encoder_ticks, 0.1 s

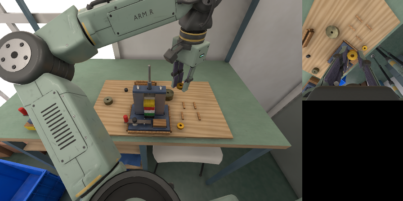R joints -29 116 61 111 -125 -103 -25, 523 -224 178, 1 -1 -100, -93 -36 -1, 26. Torso joints 604. Base. Head -17 47. Camera 232 -24 453, 65 -20 -73, -30 -95 0
1721,3372,2744,3315,621,871,1760,26,604,0,0,2048,1850,2580

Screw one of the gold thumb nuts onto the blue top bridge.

1634,3382,2676,3355,563,845,1682,0,604,0,0,2048,1850,2580
